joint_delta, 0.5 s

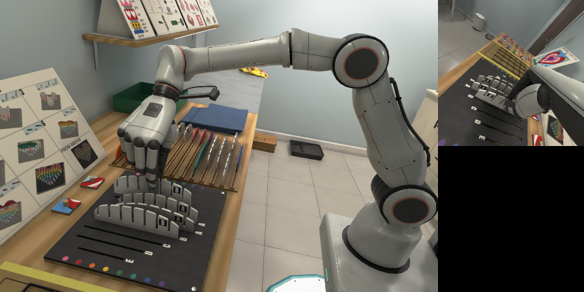R joints 1 29 77 15 94 -128, 651 148 914, 0 9 -100, 2 100 9, 0, tips 22 57 177, 24 76 178, 9 64 89, -14 61 79, -31 59 72. Torso joints 354. Base. Camera 407 641 1302, 17 -87 -46, -96 -25 12

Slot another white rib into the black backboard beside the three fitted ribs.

R498503520513465508500t503514496i502485494m500500500r500500500l501500500 B500500500
